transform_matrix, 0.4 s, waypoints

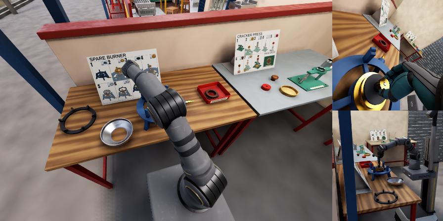R 516 48 961, 0 0 -100, -20 -98 0, 21, tips 10 22 104, 18 57 105, 3 55 105. Base. Camera 13 139 1456, 62 -17 -77, -27 -96 0
matrix: 0.981 -0.196 0.000 0.516 -0.196 -0.981 -0.003 0.048 0.000 0.003 -1.000 0.961; gripper: 0.021; thumb: 0.010 0.022 0.104; index: 0.018 0.057 0.105; middle: 0.003 0.055 0.105
base: 0.000 0.000 0.000

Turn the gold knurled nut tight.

matrix: 0.981 -0.196 0.000 0.516 -0.196 -0.981 -0.004 0.048 0.001 0.004 -1.000 0.961; gripper: 0.008; thumb: 0.011 0.021 0.104; index: 0.018 0.058 0.105; middle: 0.003 0.056 0.105
